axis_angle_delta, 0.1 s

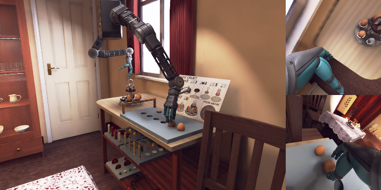R 229 -715 62, -1 -1 -100, -69 -72 1, 54, tips 15 12 124, 24 81 126, 6 81 125, -10 40 66. L 143 241 243, -70 11 -71, -71 5 70, 96, tips 15 12 123, 21 -106 124, 4 -106 125, -13 -107 122. Base. Camera -224 -1690 436, 27 94 -21, 96 -28 -1

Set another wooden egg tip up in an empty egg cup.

right position: 0.0 0.0 -1.6; rotation: -0.51 -0.70 0.50 0.1; gripper: 3.1; thumb: 0.0 1.2 0.0; index: 0.0 -1.2 0.0; middle: 0.0 -1.2 0.0; ring: 0.0 0.0 0.0
left position: 0.0 0.0 0.0; thumb: 0.0 0.0 0.0; index: 0.0 0.0 0.0; middle: 0.0 0.0 0.0; ring: 0.0 0.0 0.0
base: 0.0 0.0 0.0
